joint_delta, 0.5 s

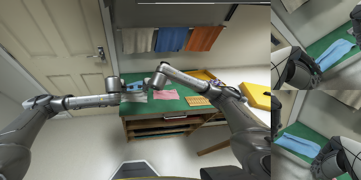R joints 52 47 -46 116 -144 84 -112, 602 -102 79, 11 10 -99, 99 -1 11, 0, tips 19 50 132, 20 63 136, 6 57 133, -11 55 132. L joints 56 40 -68 124 22 -90 92, 601 48 79, 11 -10 -99, -99 -2 -11, 0, tips 19 -50 131, 27 -61 135, 6 -60 134, -11 -57 132. Torso joints 664. Base. Head -4 45. Camera 136 -5 564, 70 -4 -71, -6 -100 0

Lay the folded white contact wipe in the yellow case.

R548519528483563518476500t502524487i501477491m500495497r500499500 L556499536498572472489500t502477488i494516493m500507497r500500500 B500500500
